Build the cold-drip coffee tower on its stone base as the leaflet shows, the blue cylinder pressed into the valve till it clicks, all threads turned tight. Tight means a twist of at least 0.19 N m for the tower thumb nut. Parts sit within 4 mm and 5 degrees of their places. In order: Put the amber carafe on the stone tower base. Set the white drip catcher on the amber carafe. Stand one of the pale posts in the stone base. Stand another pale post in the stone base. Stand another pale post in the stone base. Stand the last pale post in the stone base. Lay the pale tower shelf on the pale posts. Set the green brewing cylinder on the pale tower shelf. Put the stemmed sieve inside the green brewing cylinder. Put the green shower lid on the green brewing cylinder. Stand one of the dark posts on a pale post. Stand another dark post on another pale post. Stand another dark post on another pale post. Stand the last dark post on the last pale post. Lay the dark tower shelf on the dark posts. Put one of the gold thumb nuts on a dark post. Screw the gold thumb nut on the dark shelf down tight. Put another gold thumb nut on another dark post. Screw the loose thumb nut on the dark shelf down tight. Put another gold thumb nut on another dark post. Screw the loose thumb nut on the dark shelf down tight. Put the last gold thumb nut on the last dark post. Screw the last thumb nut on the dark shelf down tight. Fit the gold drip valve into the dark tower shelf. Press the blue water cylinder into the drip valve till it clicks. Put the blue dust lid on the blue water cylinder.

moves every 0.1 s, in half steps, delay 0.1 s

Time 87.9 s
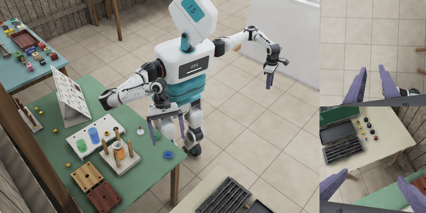C546 R505742431515588456402509483128e434720478 L673778562514598490441500419032e651727642

R381506511517548481500
R381506511517548483500
R381506511517550485500
R381508509517550485500
R381512509517550485500
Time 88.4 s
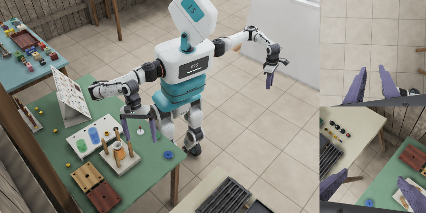C546 R472744434512592464408524531128e417722498 L673778562514598490441500419032e651727642

R383522511517554485500
R385532511517556487500e474506556
R389542509517556487500
R395554510517556489500
R401568510517558491500
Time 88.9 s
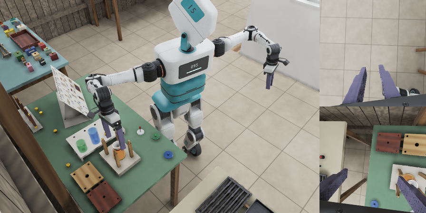C546 R441753437510596474440527576128e409723515 L673778562514598490441500419032e651727642

R409576509515558493500
R417584508513556493500
R423590508513554493500e494504520
R429596509512554495500
R433598507512554497500
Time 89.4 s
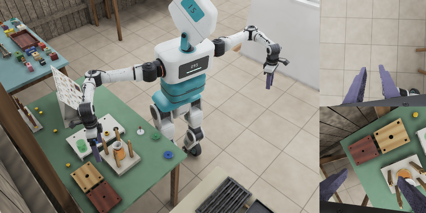C546 R416778439506599484496516599128e406722524 L673778562514598490441500419032e651726642

R433598507512552499500
R433598507512552499500
R433598507510552499500
R433598507510554501500
R433598507510554503500
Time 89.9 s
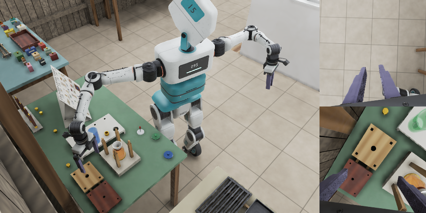C546 R399803441503600493540505591128e407722520 L673778562514598490441500420032e651726642

R437598507510550503500
R451600506508540503500
R466598503504530502500
R480576500502518502500
R490550497
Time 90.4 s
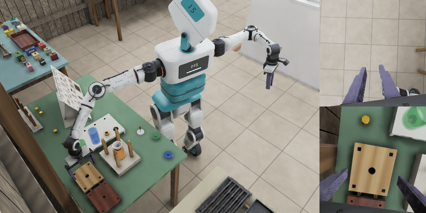C546 R385830443501600501572499569128e413726503 L673778562514598490441500419032e651726642

R498526498
R500508500498500502500
R500500500
hold
R500502498
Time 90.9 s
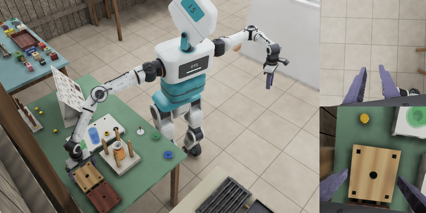C546 R385835443500600500573500568128e416728499 L673778562514598490441500419032e651726642

R502512496
R500520496
R500522496
R500522498
R500522500
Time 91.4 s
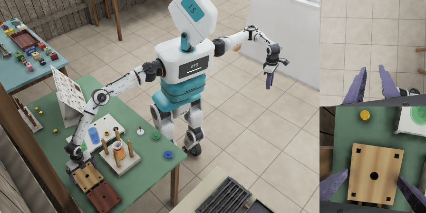C546 R385839442500600500573500568128e418730496 L673778562514598490441500419032e651726642

R498524500
R500524500
R500524500
R500520500
R502516500e498512504
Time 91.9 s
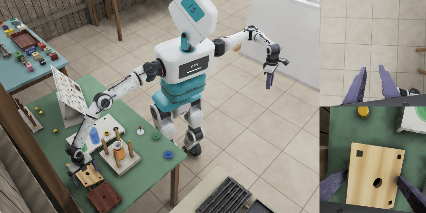C546 R385844442501600500573499568128e421735492 L673778563514598490441500419032e651726642

R504516504
R506514506
R506512504
R504508504496500506500
R500496504491500511500
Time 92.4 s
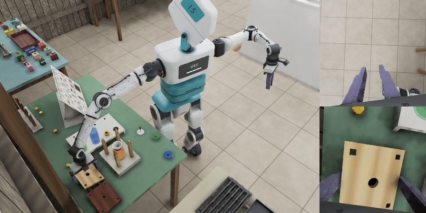C546 R387847444500600500573500568128e420735494 L673778562514598490441500419032e651727642

R498490502485500517500
R500490498487500513500
hold
R500502496498500500500
R500502498498500500490
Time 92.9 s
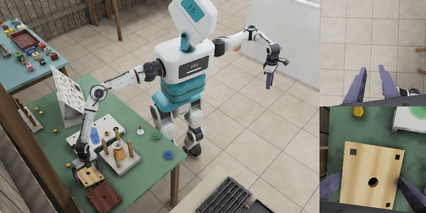C546 R387845444491599492572512568128e415728501 L673778562514598490441500419032e651726642

hold
hold
hold
hold
hold
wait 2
